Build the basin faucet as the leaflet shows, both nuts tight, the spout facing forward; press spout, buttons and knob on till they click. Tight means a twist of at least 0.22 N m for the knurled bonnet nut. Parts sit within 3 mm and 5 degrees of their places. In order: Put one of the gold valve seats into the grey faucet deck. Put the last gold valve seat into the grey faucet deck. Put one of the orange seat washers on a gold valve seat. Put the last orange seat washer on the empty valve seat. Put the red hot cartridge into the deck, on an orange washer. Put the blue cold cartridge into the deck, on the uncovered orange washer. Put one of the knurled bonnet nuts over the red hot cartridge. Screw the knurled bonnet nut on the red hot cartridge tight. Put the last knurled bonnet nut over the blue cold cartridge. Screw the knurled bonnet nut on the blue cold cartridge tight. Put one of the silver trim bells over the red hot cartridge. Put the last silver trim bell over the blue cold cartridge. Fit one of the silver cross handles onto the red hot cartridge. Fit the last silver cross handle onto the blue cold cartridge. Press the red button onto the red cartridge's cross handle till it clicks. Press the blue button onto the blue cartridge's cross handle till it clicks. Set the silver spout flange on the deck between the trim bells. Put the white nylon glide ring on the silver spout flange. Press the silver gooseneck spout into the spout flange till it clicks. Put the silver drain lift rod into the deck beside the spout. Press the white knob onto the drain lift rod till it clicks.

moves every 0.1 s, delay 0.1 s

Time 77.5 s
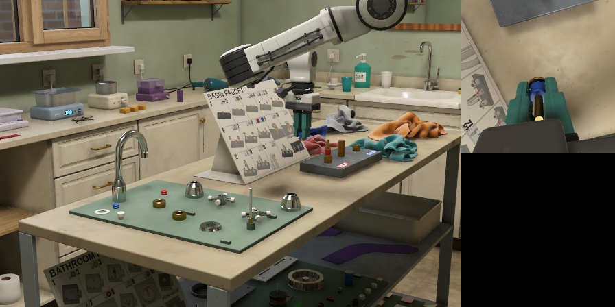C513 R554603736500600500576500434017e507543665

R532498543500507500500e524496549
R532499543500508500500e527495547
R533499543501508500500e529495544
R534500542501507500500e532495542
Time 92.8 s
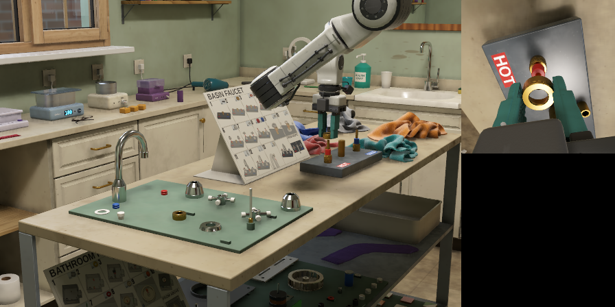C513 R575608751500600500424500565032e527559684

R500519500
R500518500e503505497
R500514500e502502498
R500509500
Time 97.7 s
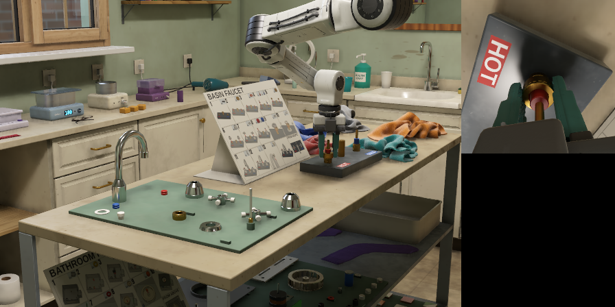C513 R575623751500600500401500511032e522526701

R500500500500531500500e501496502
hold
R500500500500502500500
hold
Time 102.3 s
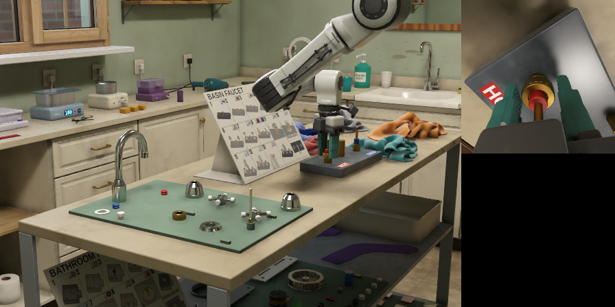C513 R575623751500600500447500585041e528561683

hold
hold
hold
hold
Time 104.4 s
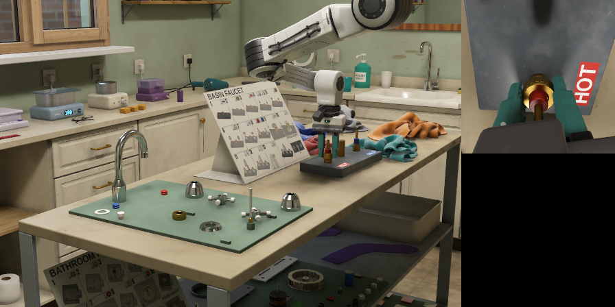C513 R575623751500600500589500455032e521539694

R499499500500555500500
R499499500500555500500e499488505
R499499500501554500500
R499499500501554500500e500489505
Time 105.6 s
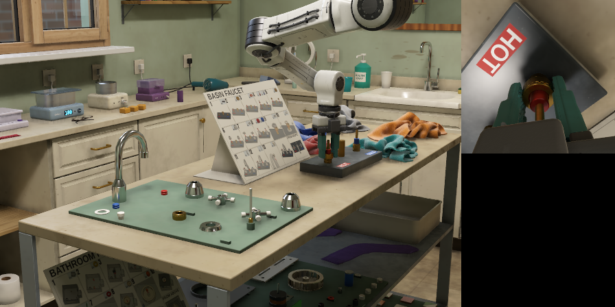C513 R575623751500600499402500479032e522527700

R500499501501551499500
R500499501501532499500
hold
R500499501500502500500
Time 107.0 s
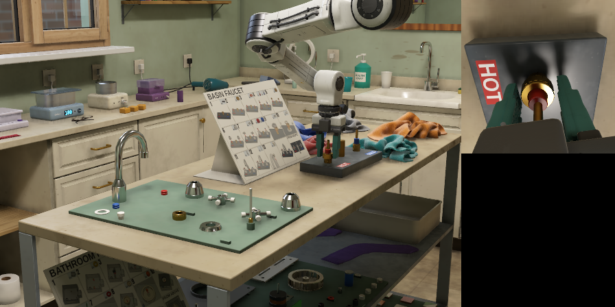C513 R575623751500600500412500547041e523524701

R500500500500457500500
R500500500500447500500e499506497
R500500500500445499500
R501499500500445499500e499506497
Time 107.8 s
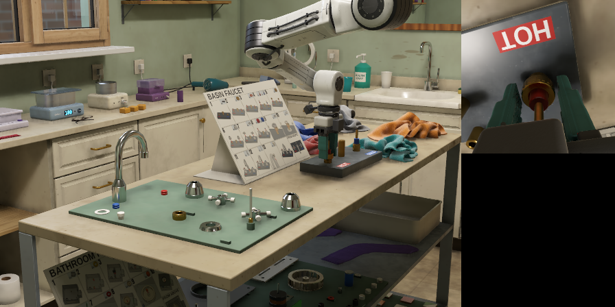C513 R575623751500600500444500417041e521529699

R500500500499445500500
R501499500499446500500
R500500500500446500500e500509496
R500500500500445500500
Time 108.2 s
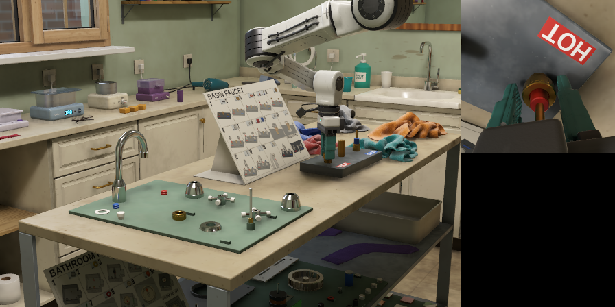C513 R575623751500600500522500402041e521534696

R500500500500445500500e500510495
R500500499500445500500
R500499500500446500500e501511495
R501500500499446500500
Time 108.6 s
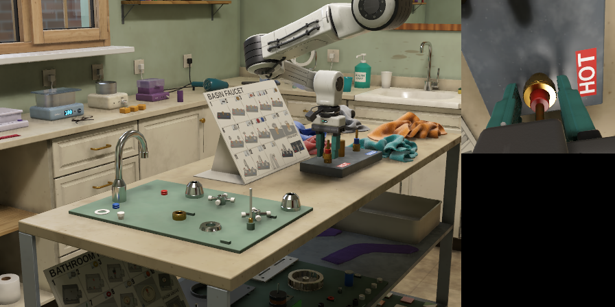C513 R575623751500600500587500450041e521538694

R500500500499445500500e502512494
R500500499500445500500
R500499500500445500500e502513493
R501500500500446500500
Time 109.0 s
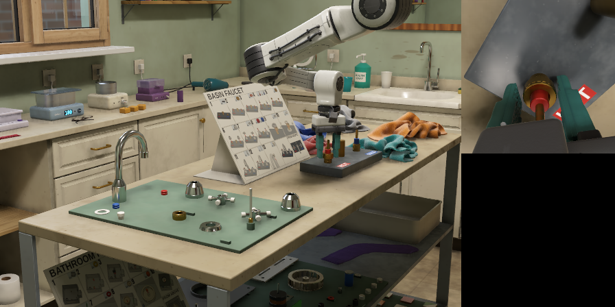C513 R575623751500600500595500530041e522543691

R500500500500446500500
R500500500500445500500e504515492
R500500500500445500500
R500499500500446500500e505515493
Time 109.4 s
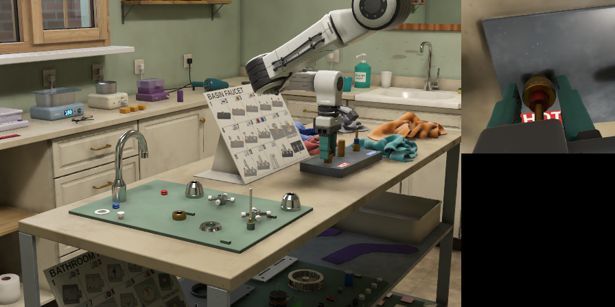C513 R575623751500600500543500590041e523550688

R501500499500446500500
R500500500500445500500e508517492
R500500500500449500500
R500500500500468500500
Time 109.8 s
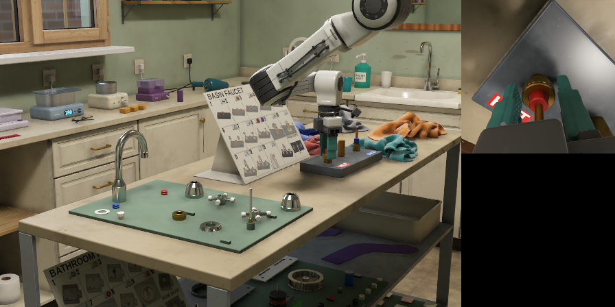C513 R575623751500600500464500593041e526558684

hold
hold
R500499500500500500481
hold
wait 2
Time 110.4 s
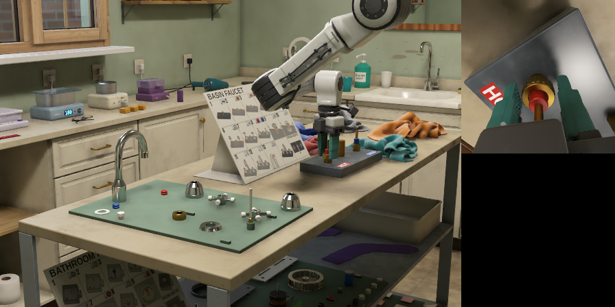C513 R575623751500600500447500585041e528561683

hold
hold
hold
hold
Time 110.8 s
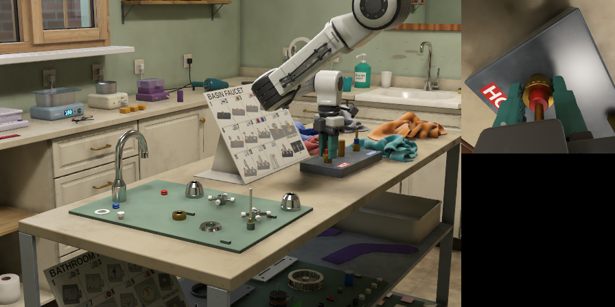C513 R575623751500600500447500585032e528561683

R500500500500504500500
R500500500500523500500e495490505
R500500500500543500500
R500500500500553500500e491482509
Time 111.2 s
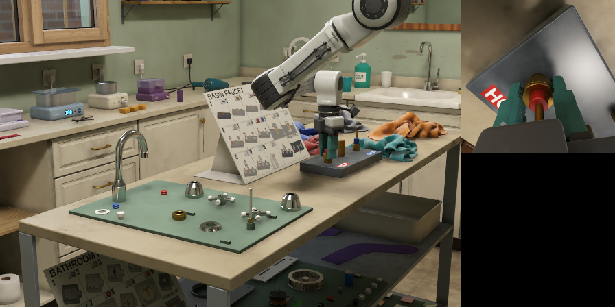C513 R575623751500600500460500592032e527559684

R500500500500555500500
R500500500501555500500e493482509
R500500500501555500500
R500500500501555500500e495483508
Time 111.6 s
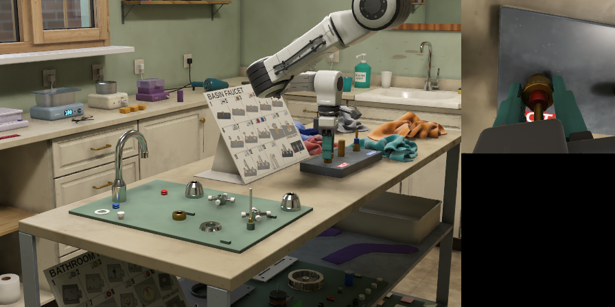C513 R575623751500600499538500592032e524551688

R500500500501555500500
R500500500501555500500e496484507
R500500500501555500500
R500500500501554500500
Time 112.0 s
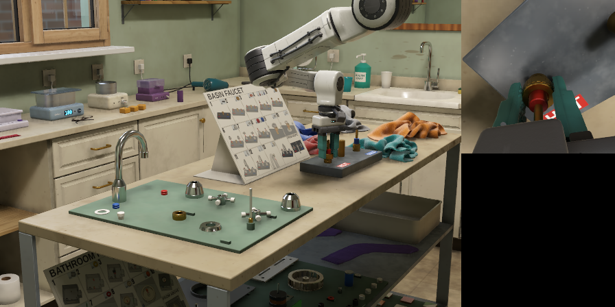C513 R575623751500600499594500535032e522544691

R500500500501554500500e498487506
R500500500500555500500
R500500500500555500500e499486507
R499500500500555500500
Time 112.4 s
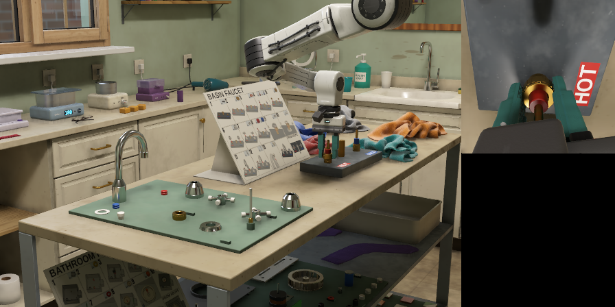C513 R575623751500600500589500455032e521539694

R499500500500555500500e499488505
R499500500500554500500
R499500500501554500500e500489505
R499500500501555500500
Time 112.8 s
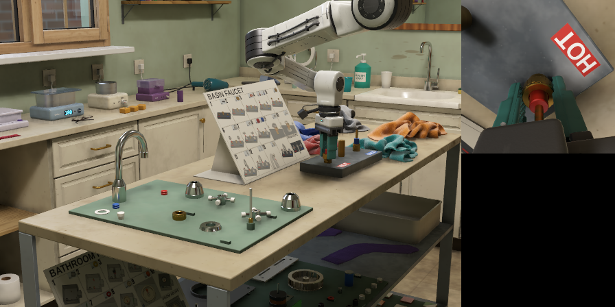C513 R575623751500600500528500404032e521534696

R499500500501555500500e500490505
R499500500501555500500
R499500501501555500500e500492503
R499500501501555500500
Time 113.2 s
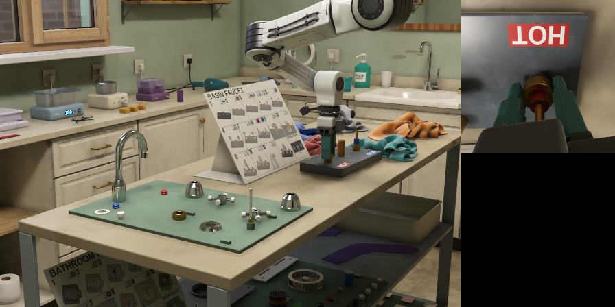C513 R575623751500600499448499414032e522530699

R499500501501554500500e500491503
R499500501501554500500
R500500501501555500500e500494502
R500500501501555499500
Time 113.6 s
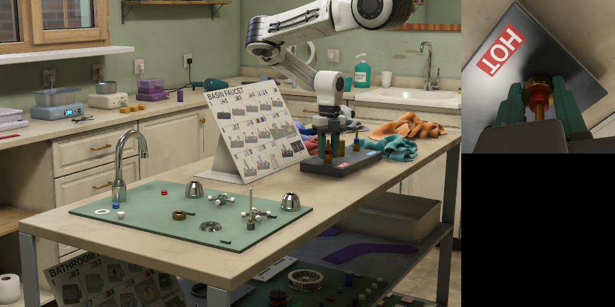C513 R575623751500600499402499479032e522526701

R500500501501551499500e500493502
R500500501500532499500
R500500501500512500500
hold
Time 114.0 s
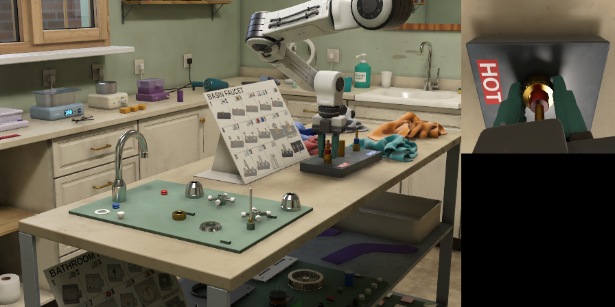C513 R575623751500600500411500546032e523524702

hold
R500500500
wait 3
R500500500500500500510
R500500500500500500509
hold
hold
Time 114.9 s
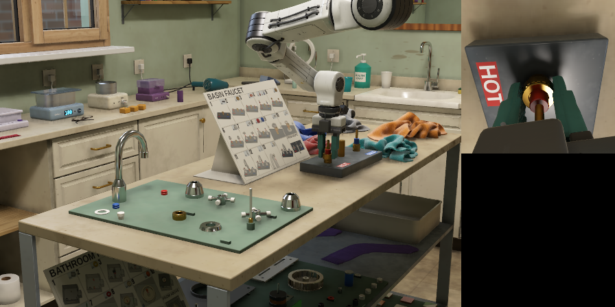C513 R575623751500600500412500548032e523524702

hold
hold
R501499500500491500500
R501499500500471500500
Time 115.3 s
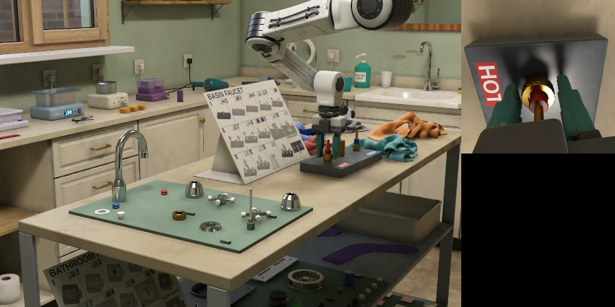C513 R575623751500600500411500546041e523524702

R500500500500455499500e498504497
R499500500500449500500
R499499501500448500500
R500500500500448500500e499506497
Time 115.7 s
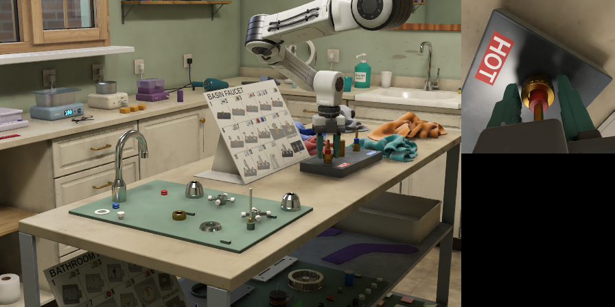C513 R575623751500600500402500482041e522526701

R500500500500448500500
R501500500500448500500e500505498
R501500499500448500500
R500499500500448500500
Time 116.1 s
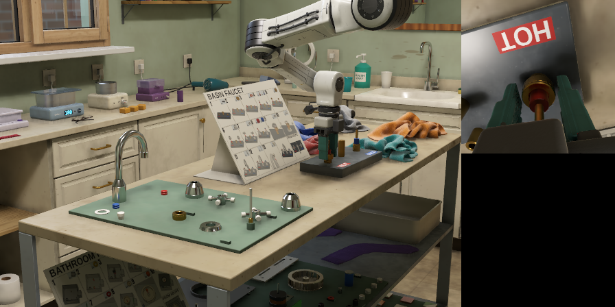C513 R575623751500600500443500418041e522528699

R500500500499448500500e499509495
R500500500499447500500
R500500500500448500500e500509496
R500500500500448500500
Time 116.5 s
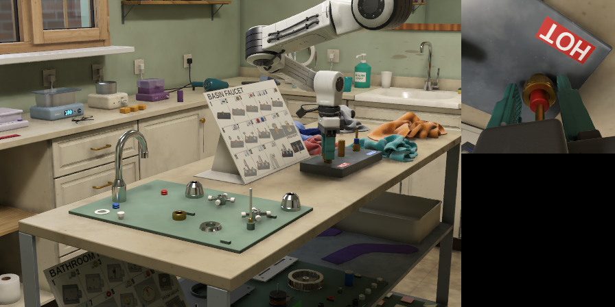C513 R575623751500600500518500402041e521533697

R500499500500448500500e500508496
R500500500500448500500
R500500500500448500500e500510495
R500500499500448500500
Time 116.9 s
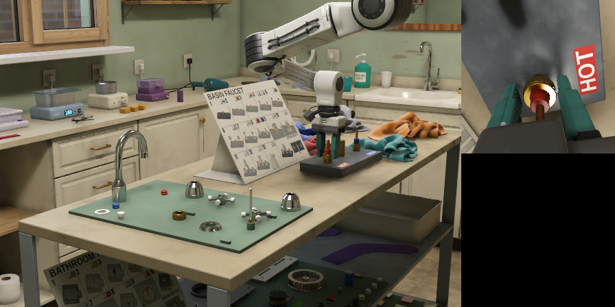C513 R575623751500600500582500443041e521537695

R500499500500448500500e501511494
R500500500500448500500
R500500500499448500500e502512494
R501500500500448499500
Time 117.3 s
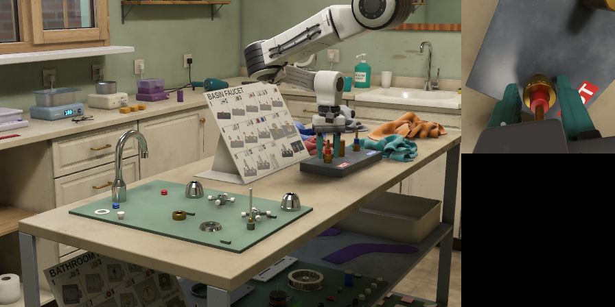C513 R575623751500600500598500518041e522542692

R500499500500448500500e502513493
R500500499499448500500
R500500500500456500500e503511495
R500500500500476500500
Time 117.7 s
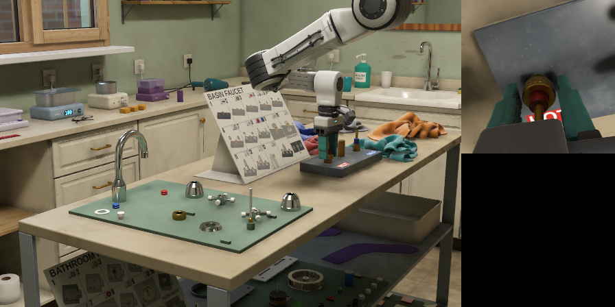C513 R575623751500600499558500581041e523548689

R500500500500493500500
hold
R500499500500500500481
hold
hold
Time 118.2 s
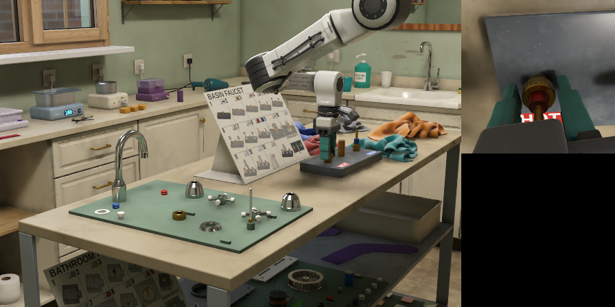C513 R575623751500600500547500588041e523549688

hold
hold
hold
R501500500500509500500
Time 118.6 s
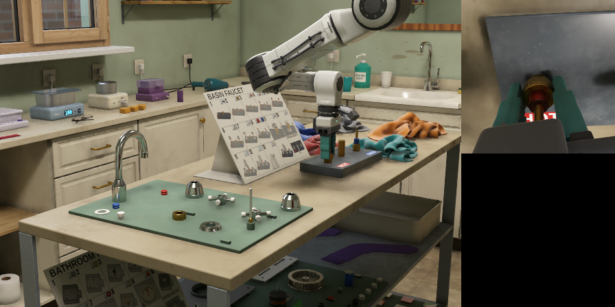C513 R575623751500600500547500588032e523549688

R501500500500529500500
R501500500501546500500e497486507
R500500500501552500500
R500500499501553500500
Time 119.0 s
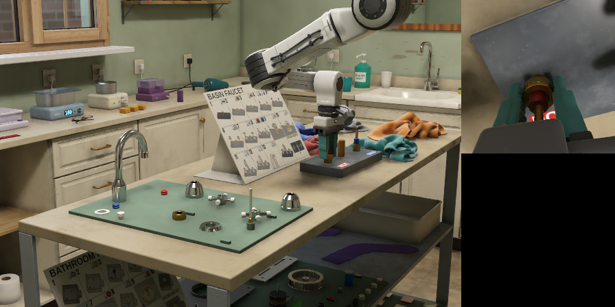C513 R575623751500600500577500564032e522546690

R500500499501553500500e497486507
R500500499500551500500
R500500499500545500500
R500500499500538500500e499490505
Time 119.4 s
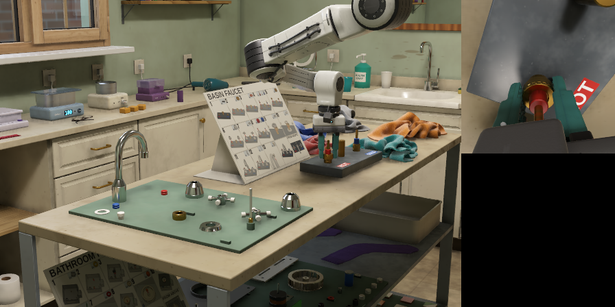C513 R575623751500600500600500491032e522540693

R499500499500530500500
R499500499500524500500
R499500499500520500500
R499500500500515500500
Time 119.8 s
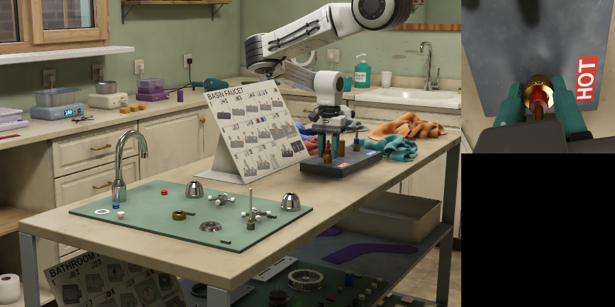C513 R575623751500600500585500448032e521537695

R500500500500496500500
hold
hold
hold
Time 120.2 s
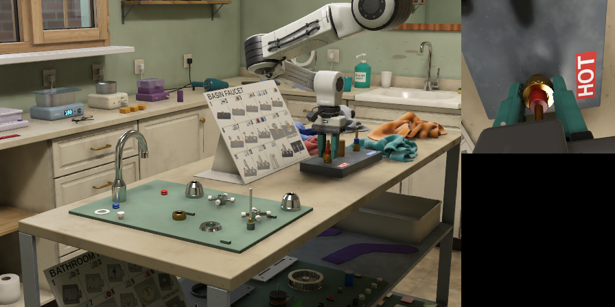C513 R575623751500600500584499445032e521538694

hold
R500500500500506500500
R500500500500512500500
R500500500500511500500
hold
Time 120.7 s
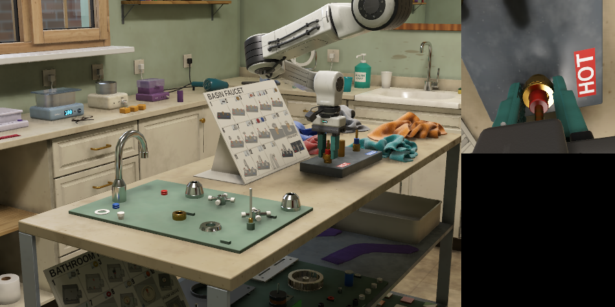C513 R575623751500600500579499439033e521538694

hold
R500500500500502500512
hold
hold
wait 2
